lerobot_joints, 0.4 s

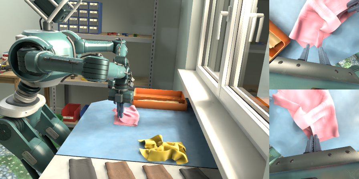R joints 93 26 -104 109 88 -76 4, 397 -62 775, 0 1 -100, 98 -20 0, 2. L joints 91 33 -99 117 86 -82 32, 370 87 793, 1 0 -100, -79 -61 -1, 31. Torso joints 268. Base. Camera 520 -1227 1242, -5 96 -28, 100 7 6
{"right_j1.pos": 92.8, "right_j2.pos": 26.4, "right_j3.pos": -104.4, "right_j4.pos": 108.5, "right_j5.pos": 88.0, "right_j6.pos": -76.3, "right_j7.pos": 3.6, "right_grip.pos": 2, "left_j1.pos": 90.9, "left_j2.pos": 32.8, "left_j3.pos": -99.3, "left_j4.pos": 117.4, "left_j5.pos": 86.1, "left_j6.pos": -81.8, "left_j7.pos": 32.3, "left_grip.pos": 28, "t1.pos": 268.4, "forward.pos": 0.0, "left.pos": 0.0, "turn_left.pos": 0.0}

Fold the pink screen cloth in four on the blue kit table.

{"right_j1.pos": 93.9, "right_j2.pos": 30.2, "right_j3.pos": -105.5, "right_j4.pos": 109.3, "right_j5.pos": 88.7, "right_j6.pos": -75.7, "right_j7.pos": -8.4, "right_grip.pos": 2, "left_j1.pos": 89.3, "left_j2.pos": 30.5, "left_j3.pos": -99.9, "left_j4.pos": 116.2, "left_j5.pos": 84.5, "left_j6.pos": -81.1, "left_j7.pos": 39.0, "left_grip.pos": 28, "t1.pos": 268.9, "forward.pos": 0.0, "left.pos": 0.1, "turn_left.pos": 0.0}
